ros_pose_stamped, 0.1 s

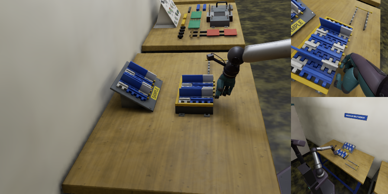R 585 132 42, 33 36 -88, 0 -93 -38, 9, tips 17 30 106, 18 64 108, 6 43 74, -10 41 66, -22 39 59. Base. Camera 595 1514 766, 20 -87 -45, -98 -18 -8
pose: {position: {x: 0.5850, y: 0.1319, z: 0.0422}, orientation: {x: -0.968, y: 0.034, z: -0.163, w: 0.189}}
gripper: {position: 0.0090}
thumb: {thumb_x: 0.0174, thumb_y: 0.0297, thumb_z: 0.1063}
index: {index_x: 0.0175, index_y: 0.0645, index_z: 0.1076}
middle: {middle_x: 0.0058, middle_y: 0.0430, middle_z: 0.0737}
ring: {ring_x: -0.0103, ring_y: 0.0408, ring_z: 0.0656}
little: {little_x: -0.0216, little_y: 0.0392, little_z: 0.0593}
base: {forward: 0.0000, left: 0.0000, turn_left: 0.000}

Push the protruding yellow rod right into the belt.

pose: {position: {x: 0.5863, y: 0.1336, z: 0.0426}, orientation: {x: -0.968, y: 0.031, z: -0.163, w: 0.189}}
gripper: {position: 0.0085}
thumb: {thumb_x: 0.0175, thumb_y: 0.0296, thumb_z: 0.1063}
index: {index_x: 0.0174, index_y: 0.0635, index_z: 0.1075}
middle: {middle_x: 0.0059, middle_y: 0.0437, middle_z: 0.0730}
ring: {ring_x: -0.0104, ring_y: 0.0408, ring_z: 0.0651}
little: {little_x: -0.0213, little_y: 0.0392, little_z: 0.0588}
